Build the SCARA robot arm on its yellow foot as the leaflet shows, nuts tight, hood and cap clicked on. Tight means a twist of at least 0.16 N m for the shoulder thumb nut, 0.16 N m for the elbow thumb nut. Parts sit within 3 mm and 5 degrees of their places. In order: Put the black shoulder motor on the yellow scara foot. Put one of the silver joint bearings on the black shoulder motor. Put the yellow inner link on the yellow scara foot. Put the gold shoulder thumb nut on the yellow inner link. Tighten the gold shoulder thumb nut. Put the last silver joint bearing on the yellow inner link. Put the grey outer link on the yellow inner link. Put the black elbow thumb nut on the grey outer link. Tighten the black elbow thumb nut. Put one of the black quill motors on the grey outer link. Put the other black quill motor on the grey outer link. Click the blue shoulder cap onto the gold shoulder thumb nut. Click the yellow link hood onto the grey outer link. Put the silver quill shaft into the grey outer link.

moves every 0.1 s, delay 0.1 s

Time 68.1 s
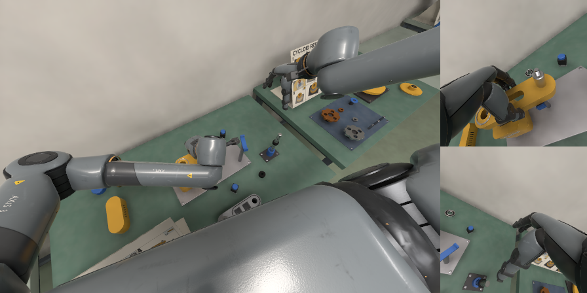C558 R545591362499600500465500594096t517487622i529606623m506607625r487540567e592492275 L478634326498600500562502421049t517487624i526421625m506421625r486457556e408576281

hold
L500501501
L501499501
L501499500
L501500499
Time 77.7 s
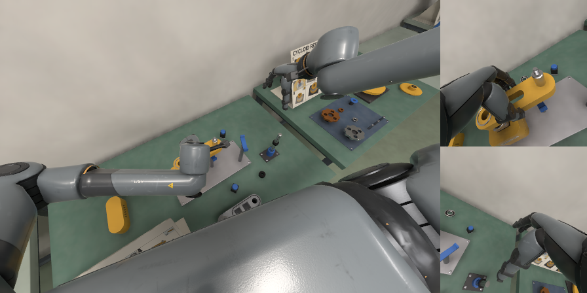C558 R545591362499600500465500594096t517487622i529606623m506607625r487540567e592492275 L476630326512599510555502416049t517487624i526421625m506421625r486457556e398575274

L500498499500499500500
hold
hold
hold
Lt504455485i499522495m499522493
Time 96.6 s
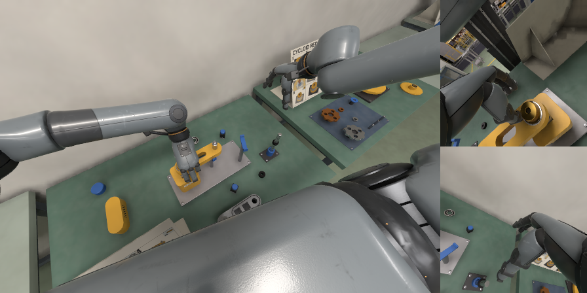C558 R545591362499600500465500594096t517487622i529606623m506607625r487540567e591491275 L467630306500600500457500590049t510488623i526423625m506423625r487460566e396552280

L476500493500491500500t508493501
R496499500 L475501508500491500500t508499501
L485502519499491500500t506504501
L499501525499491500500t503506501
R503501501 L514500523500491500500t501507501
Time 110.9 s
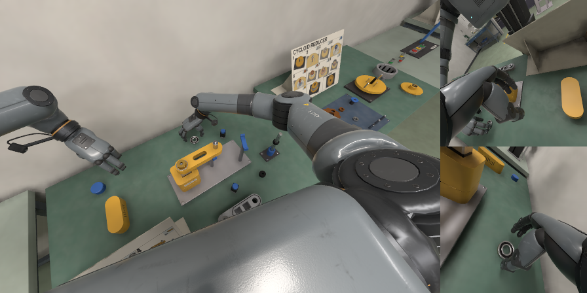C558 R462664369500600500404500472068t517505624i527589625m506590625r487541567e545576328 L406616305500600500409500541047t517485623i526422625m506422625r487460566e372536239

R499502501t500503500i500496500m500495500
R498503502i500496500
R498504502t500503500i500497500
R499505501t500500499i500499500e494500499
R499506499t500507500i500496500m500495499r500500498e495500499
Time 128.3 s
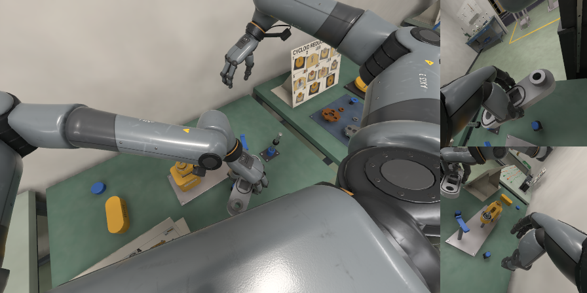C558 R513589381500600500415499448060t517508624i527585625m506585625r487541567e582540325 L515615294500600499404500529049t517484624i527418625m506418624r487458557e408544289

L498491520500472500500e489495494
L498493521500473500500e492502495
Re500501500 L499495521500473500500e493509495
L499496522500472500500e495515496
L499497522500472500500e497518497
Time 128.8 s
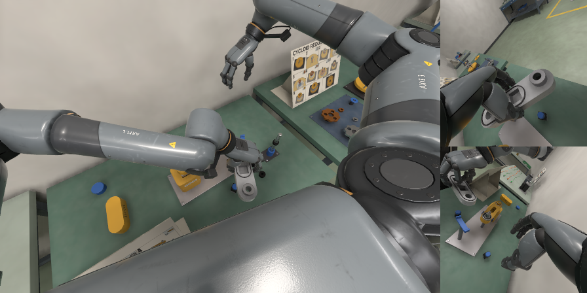C558 R513591381500600500415500448060t517508624i527585625m506585625r487541567e582541325 L514613304500600499401500483049t517484624i527418625m506418624r487458557e404546287

L498498522500472500500e499518498
L498498522501472500500e502519499
L499498522501472500500e506518501
L499498522500472500500e510516503
L499499522500472500500e511513504
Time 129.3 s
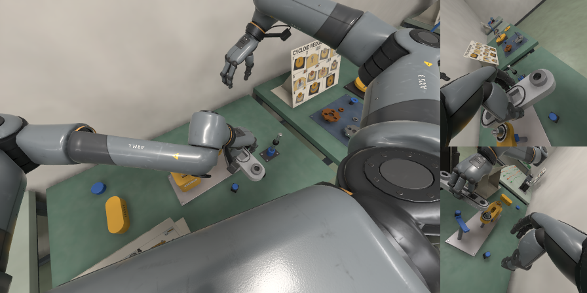C558 R513590381500600500415500448060t517508624i527585625m506585625r487541567e582541325 L513612316500600500423500436049t517484624i527418625m506418624r487458557e405554286

L499499522500471500500e516512506
L499498522500472501500e517510507
L499498522500472501500e519508508
L499498522501472501500e521506508
L499498522501472501500e523506508
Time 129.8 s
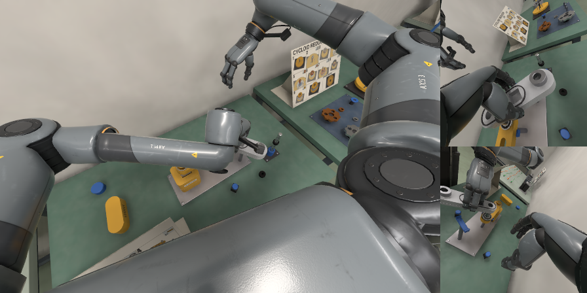C558 R513590381500600500415500448060t517508624i527585625m506585625r487541567e582541325 L513612328500600499466500406049t517484624i527418625m506418624r487458557e413560289

L499499521500473500500e523506507
L499500519500474500500e523506506
L499504513500479501500e520506504
L499507506500485501500e514506502
L499505501501492500500e507503501
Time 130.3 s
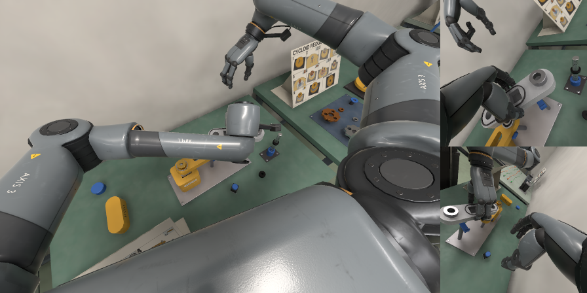C558 R513590381500600500415500448060t517508624i527585625m506585625r487541567e582541325 L512615338500600499510499401049t517484624i527418625m506418624r487458557e424564292

hold
L500498499
hold
hold
L498502500
L497507501501499500500
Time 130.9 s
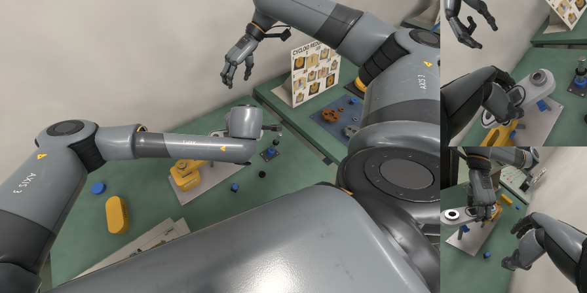C558 R513590381500600500415500448060t517508624i527585625m506585625r487541567e582541325 L512616338500600500514500401049t517484624i527418625m506418624r487458557e426565293

L497509500
L499509499
hold
L500500499
hold
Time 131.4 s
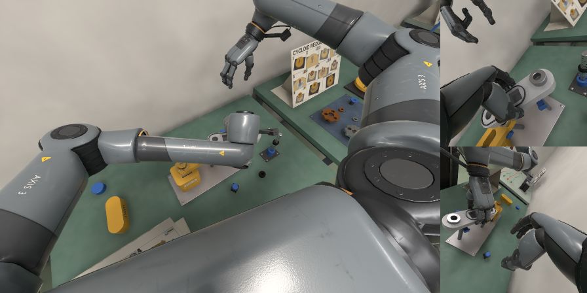C558 R513590381500600500415500448060t517508624i527585625m506585625r487541567e582541325 L511621338500600501515501401049t517484624i527418625m506418624r487458557e426567292

hold
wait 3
L500498500500499500500
L500499500
L500501499
L500503499
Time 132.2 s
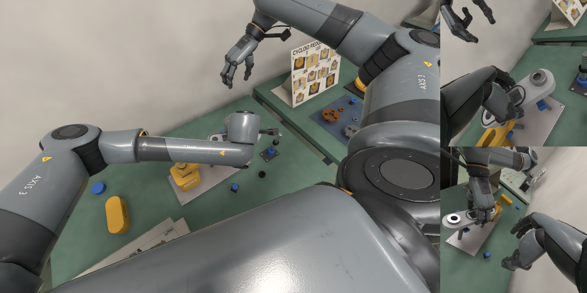C558 R513590381500600500415500448060t517508624i527585625m506585625r487541567e582541325 L511621338500600501516501401049t517484624i527418625m506418624r487458557e426568292

L500503499
L500503500
L500504500
L500504499t506457485m500523494r500499499
L500504499
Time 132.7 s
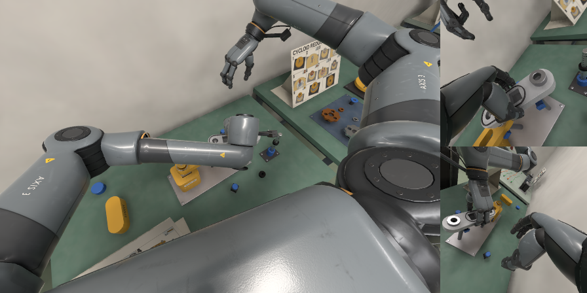C558 R513590381500600500415500448060t517508624i527585625m506585625r487541567e582541325 L511624339500600501516501401049t517484624i527418625m506418624r487458557e426569291

L500503499
L500503499
L500503499
L500504499
L500504500
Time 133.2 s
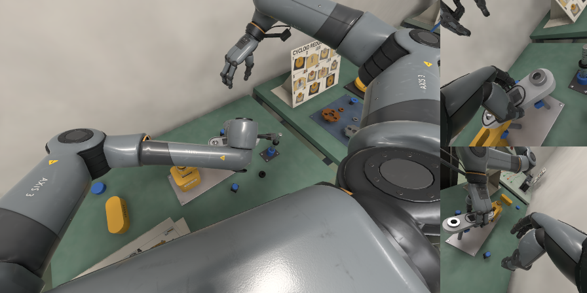C558 R513590381500600500415500448060t517508624i527585625m506585625r487541567e582541325 L511627338500600501516501401049t517484624i527418625m506418625r486457556e427570291

L500504500
L500498499
hold
hold
L500498500
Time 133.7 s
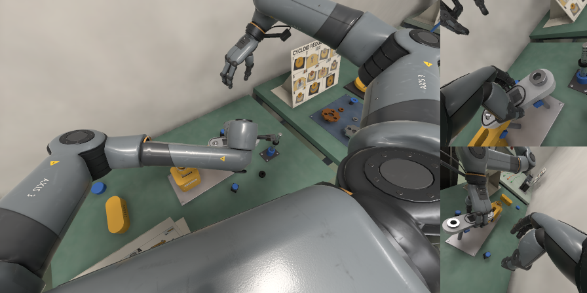C558 R513590381500600500415500448060t517508624i527585625m506585625r487541567e582541325 L511627338500600501516501401049t517484624i527418625m506419625r486457556e427571291

hold
hold
Rt500503500i500497500m500495500 L500500500t503473494i499514498m500514497
Rt500504500i500496500 L500501500t500495500i500502500m500503500
Rm500495500 Lt500501500i500499500m500499500
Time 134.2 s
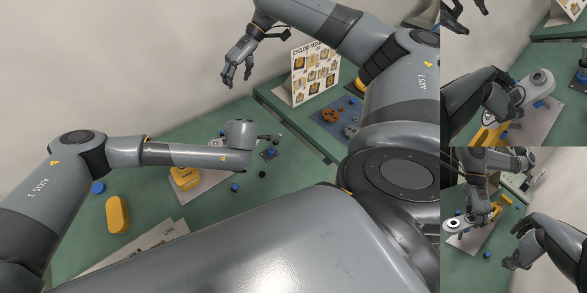C558 R513590381500600500415500448057t517510624i527584625m506582625r487541567e582541325 L511627339500600501516501401050t517485624i527418625m506419625r486457556e427571291

Rt500504500i500496500 L500499499t500501500i500498500m500498500
Rt500501500i500499500 L500495499t500501500i500498500m500498500
Rt500506499i500497499m500496499r500500499 L499489500t500501500i500498500m500498500
Rt500500499i500499500m500499500r500499500 L499479500t500508499i501493500m500493500r500501503
R501500498t500505499i500496499m500497499r500500499 L495472500t500511499i501491500m500491500r500501505
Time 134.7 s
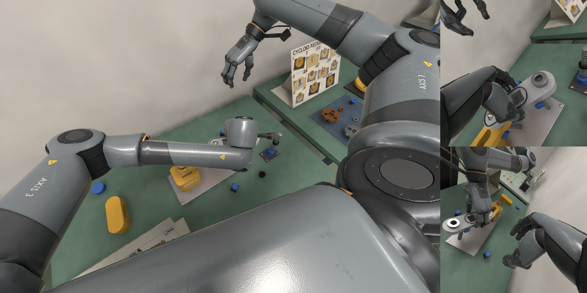C558 R513590381500600500415500448046t517516623i526579625m506577624r487541566e582541325 L511624339500600501516501401057t517488624i527415625m506415625r486457556e426570291

R506504489500501500500t500499500i500499500m500502500r500500501 L478477499t500508500i501494500m500495500r500501505e479488498
R512509478500502500500i500501500 L459486499t500503500i500499500m500500499r500501505
R517512467500502500500 L449493499t500499501i500503500m500503500r500501505
R521514459500503500500i500501500 L446498499t500499500m500502500r500501504
R524516455500504500500 L446500499499499501500t500499500e456492477
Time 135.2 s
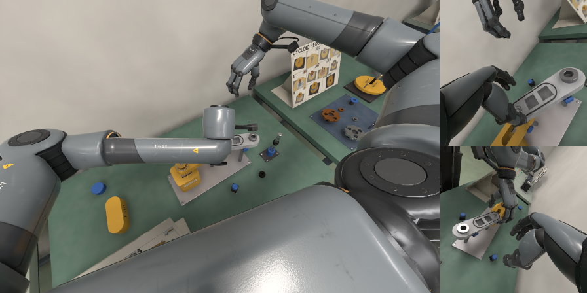C558 R519594371500600500413500450047t517515623i526579625m506579624r487540567e591540319 L494616338501600501516501401070t517497624i528409625m506410624r487459565e412566287

R526517455500503500500 L447500499i500501500e458490474
R526517456500503500500 L447499500r500500501e460490470
R525517456499503500500 L446500500e462489467
R524518455499503500500 L446500500e465488465
R524520456499503500500 L446499500e469487464
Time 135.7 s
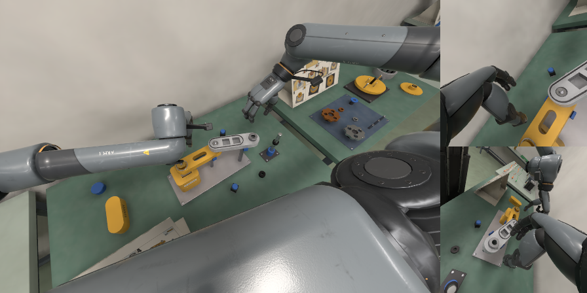C558 R532604347500600500410500456047t517515623i526579625m506579624r487540567e607530299 L464615338500600500517500401069t517496624i527411625m506411625r487460567e390561272

R523524458500504500500 L446499500e473487463
R522530461500504500500 L447500499e476486462
R519536467500503499500 L447500500e480482464
R516542473499503499500 L446500500
R512547480499503500500 L446500501
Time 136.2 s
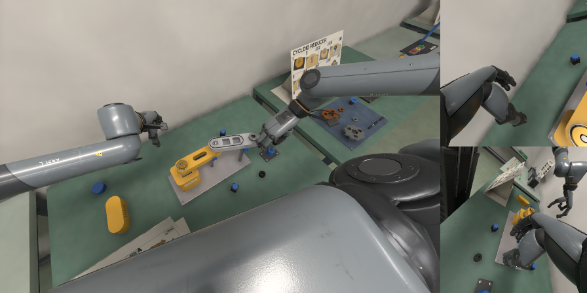C558 R544620327500600500407500462047t517515623i526579625m506579624r487540567e610520285 L436615338500600500517500401069t517496624i527411625m506411625r487459567e376553253

R508551487500503500500 L446500501500499500500
R505552493500503500500 L446500500
R503553496500504500500 L446500500
R501552499501504499500 L447500500
R500550500501503499500 L450499500e497485481
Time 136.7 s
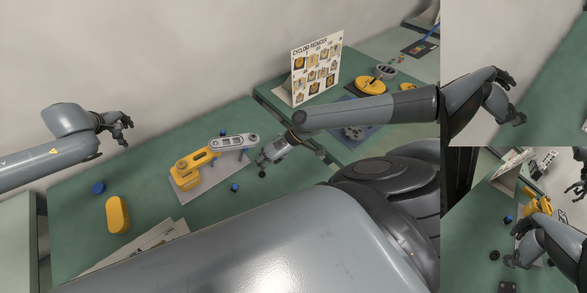C558 R547650321500600499405500469047t517515623i526579625m506579624r487540567e611535293 L404615337500600500517500402069t517496624i527411625m506411625r487459567e370544234

R500541500501502500500 L459499500
R500529500501502500500 L471499500
R501516500 L484500499
hold
hold
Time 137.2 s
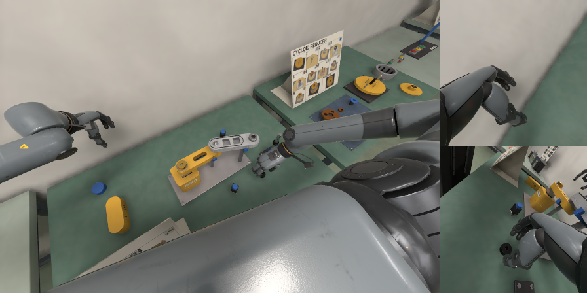C558 R547664321500600500404500472047t517515623i526579625m506579624r487540567e610546297 L391615337500600500517500402069t517496624i527411625m506411625r487459567e370541230

L500500500
hold
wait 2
Re503503495
Re505508492
Re506509490
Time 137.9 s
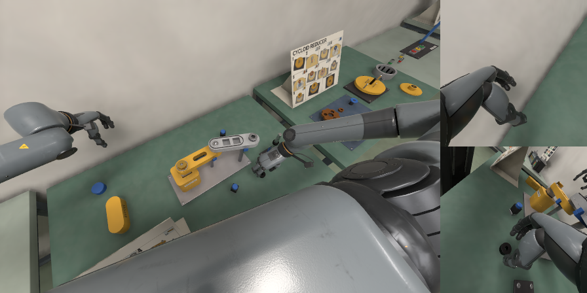C558 R547664321500600500404500472047t517515623i526579625m506579624r487540567e611546296 L391615337500600500517500402069t517496624i527411625m506411625r487459567e370541230

Re506510489 Le500501500
R500500499e506512487 Le500502500
Re506513486 Le500497501
Re506513485
R500500500500500500500e505517484
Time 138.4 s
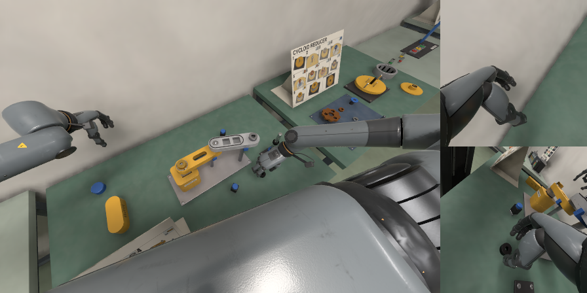C558 R547663321500600500404500472047t517515623i526579625m506579624r487540567e614551290 L391615337500600500517500402069t517496624i527411625m506411625r487459567e370541230

Re505519482
Re505521479
Re504523477
Re502528474
Re499531473
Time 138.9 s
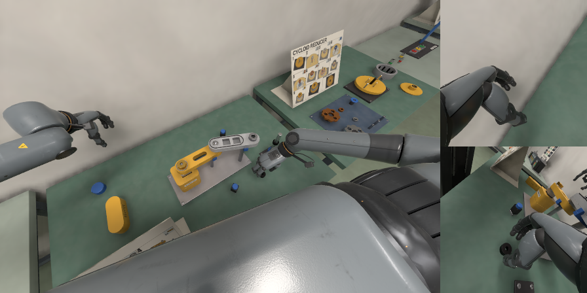C558 R547663321500600500404500472047t517515623i526579625m506579624r487540567e616561279 L391615337500600500517500402069t517496624i527411625m506411625r487459567e370541230

Re496533472
Re492536471
Re488537471
R500501499e489528479
R500501499e494513491
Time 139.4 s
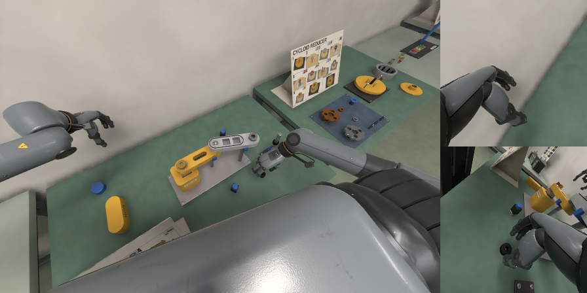C558 R547663321500600500404500472047t517515623i526579625m506579624r487540567e614579264 L391615337500600500517500402069t517496624i527411625m506411625r487459567e370541230

Re498504498
hold
hold
R498508501t500504500i500496500m500496500
R497515502499500500500i500495500
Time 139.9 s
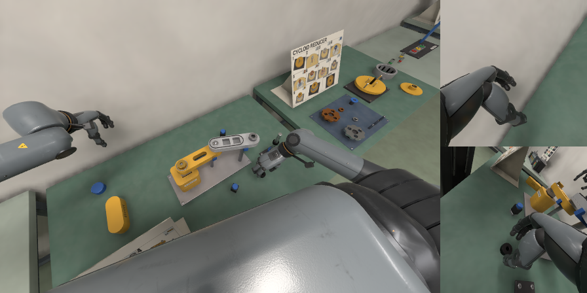C558 R547664321500600500404500472047t517515623i526579625m506579624r487540567e612583261 L391615337500600500517500402069t517496624i527411625m506411625r487459567e370541230

R498517502t500501500i500499500m500500501r500500499
R499515501t500506500i500498500m500498500r500500498
R499509500t500500501i500499500m500499500r500500499
Rt500505499i500496499m500496499r500500499
Rt500499500i500499500m500499500r500500501
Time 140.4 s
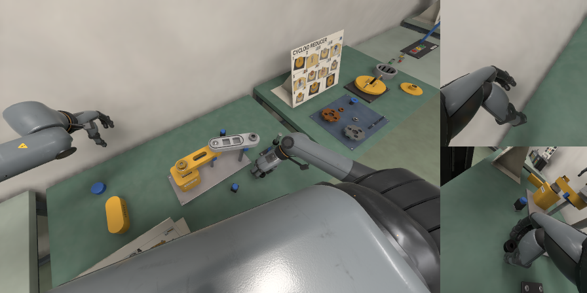C558 R546671322500600499404500472038t517520624i526574625m506575624r487540566e609587263 L391615337500600500517500402069t517496624i527411625m506411625r487459567e370541229

hold
Rt500501501i500499501m500498501
Rt500504500i500496500m500496500
Rt500505500i500495500m500495500
Rt500505500i499495500m500495500
Rt500504500i500495500m500495500
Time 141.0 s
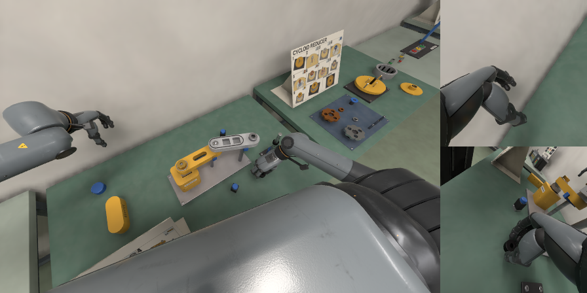C558 R546671322500600499404500472030t517523624i526570625m506570625r487540567e609587263 L391615337500600500517500402069t517496624i527411625m506411625r487459567e370541230

Rt500501500i500495500m500495500
Rt500499500i500499500m500495500
Rt500504499i500498499m500499499
Rt501512497i500496498m500498498r500500498
Rt501514497i500495499m500497498r500500497
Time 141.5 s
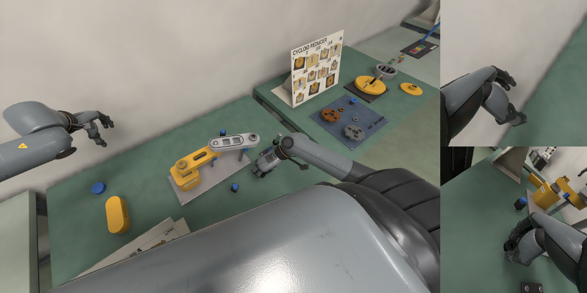C558 R546671322500600499404500472025t517524624i525566625m506565625r487540567e609587263 L391615337500600500517500402069t517496624i527411625m506411625r487459567e370541230

R500498500500499500500
R500489500500498500500t501511498i499494499m500495499r500500497
R500478500500496500500i499493498m500495498r500500497
R500464500500493500500r500500497
R500453500500490500500m500494498r500500497
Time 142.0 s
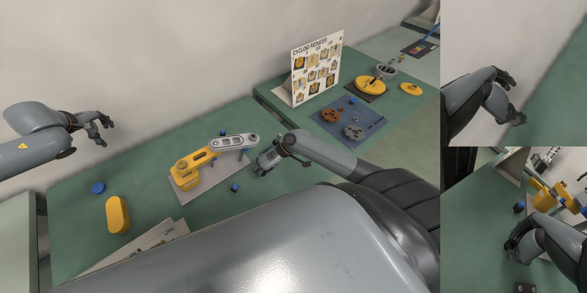C558 R546664322500600500405500468023t517527624i525567625m506566624r487540562e611585263 L391615337500600500517500402069t517496624i527411625m506411625r487459567e370541230

R499447500500488500500t502513496i499493498
R499445500500487500500t502515496i499492498m500494498r500501497
R498445500499487500500m500493498
R495446502499488500500r500501498
R487448504499488500500r500501499
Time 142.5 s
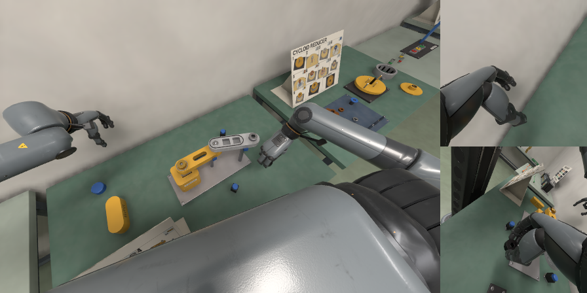C558 R545636322500600500415501447023t517527623i525566625m506565624r487541558e616573268 L391615337500600500517500402069t517496624i527411625m506411625r487459567e370541230

R478452506499488500500
R467460509499488500500
R458470511499488501500
R451480513500488501500
R448489513500488501500
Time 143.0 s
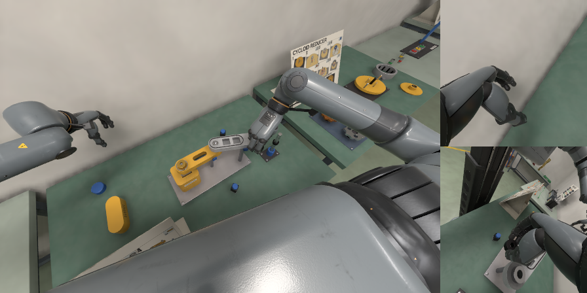C558 R527614327500600500430500428022t517527623i525566625m506565625r487542557e609572291 L391615337499600500517500402069t517496624i527411625m506411625r487459567e370541230

R447495513500488500500
R446499513500488500500
R446499513500488501500
R450500512500489501500
R463505509501491501500
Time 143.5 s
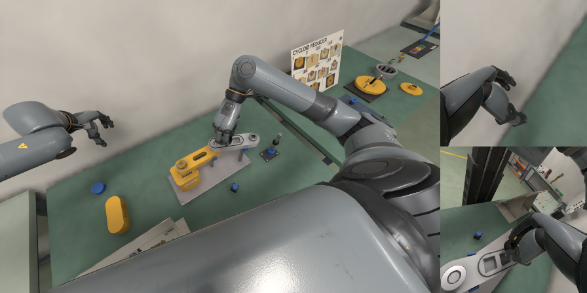C558 R501613333501600499447500415022t517527623i525566625m506565625r487542557e589579311 L391615337499600500517500402069t517496624i527411625m506411625r487459567e370541230

R478510505501494501500
R491507502
hold
R501500500
hold
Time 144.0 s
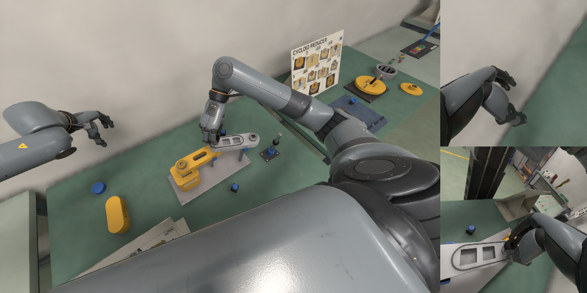C558 R492616335501600500453500412022t517527623i525566625m506565625r487542557e577582317 L391615337499600500517500402069t517496624i527411625m506411625r487459567e370541230

hold
hold
R500500500
R499502501
R498504501501500500500
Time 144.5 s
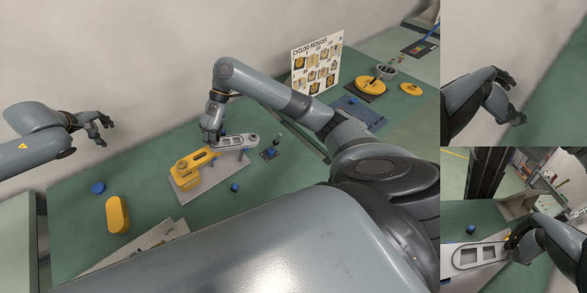C558 R492616335501600500453500412022t517527623i525566625m506565625r487542557e577582317 L391615337500600500517500402069t517496624i527411625m506411625r487459567e370541230

R499505501
R500506500
R500506500
R500505500
R500505500
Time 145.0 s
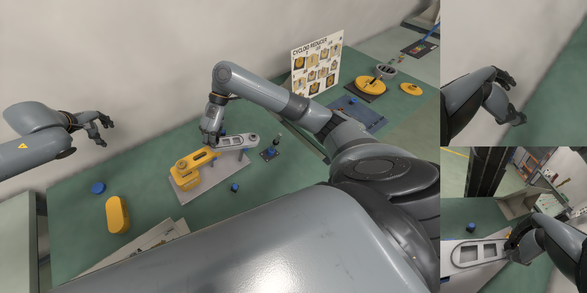C558 R492619335501600501453501412022t517527623i525566625m506565625r487542557e577583317 L391615337500600500517500402069t517496624i527411625m506411625r487459567e370541230

R500506500
R500506500
R500500500
hold
hold
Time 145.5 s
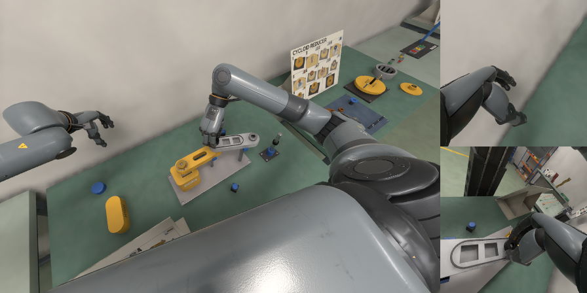C558 R492621335500600501453501412022t517527623i525566625m506565625r487542557e576584317 L391615337500600500517500402069t517496624i527411625m506411625r487459567e370541230

hold
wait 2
R500500500500503500500
R500501500500522500500t503522493i499488496m500490495
R500501500500543500500t503526492i499486496m500488495
R501501500501553500500t503527491i499486496m500488495
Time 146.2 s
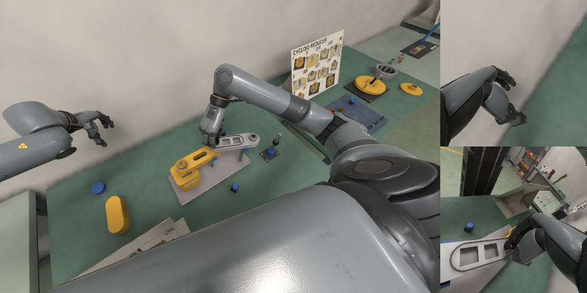C558 R492621335501600500442501419022t517527623i525566624m506565624r487542557e580584314 L391615337500600500517500402069t517496624i527411625m506411625r487459567e370541230

R501501500501555499500i499486496
R501502501501556499500r500501499e528508465
R501502501501552500500
R501501500500533501500
hold
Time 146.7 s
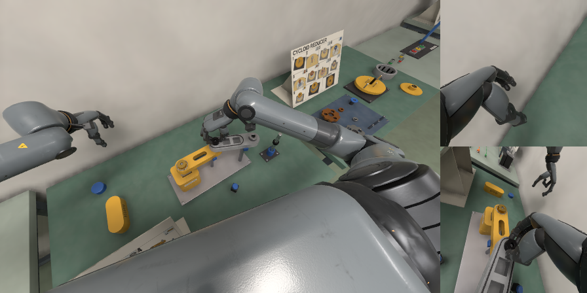C558 R492621336501600500400501503021t516527623i525566624m506565624r486543556e595588298 L391615337500600500517500402069t517496624i527411625m506411625r487459567e370541230

R500501501500502500500
hold
R500500500500500500500
hold
hold
hold
